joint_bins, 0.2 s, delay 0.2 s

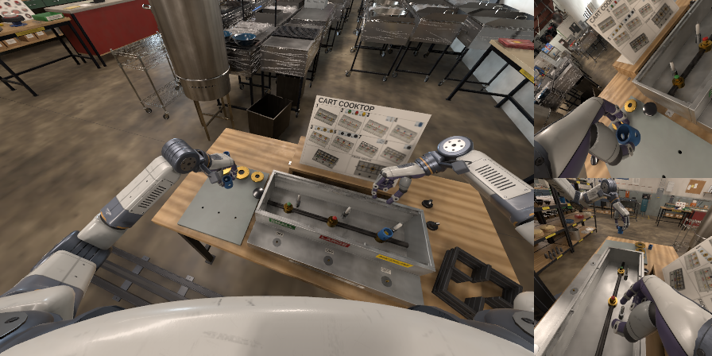R joints 37 66 -42 77 118 -88 -52, 441 -389 1012, -44 23 -87, 46 89 0, 17, tips 15 24 124, 15 70 125, 6 43 74, -10 40 66, -21 39 59. L joints 32 39 -37 112 48 -73 6, 527 145 1002, 1 1 -100, -77 64 0, 29, tips 15 -22 124, 24 -66 126, 6 -67 125, -10 -43 56, -22 -42 51. Torso joints 820. Base. Head 0 52. Camera 125 0 1525, 62 0 -79, 0 -100 0

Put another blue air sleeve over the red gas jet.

128 128 128 129 128 128 129 45 128 128 128 128 128 128 128 128 128 128 128 128 128 128 128 128 128 128 128 128 128 128 36 128 128 128 128 128 128 128 128 128 128 128 128 128 128 128 128 128 127 114 128 128
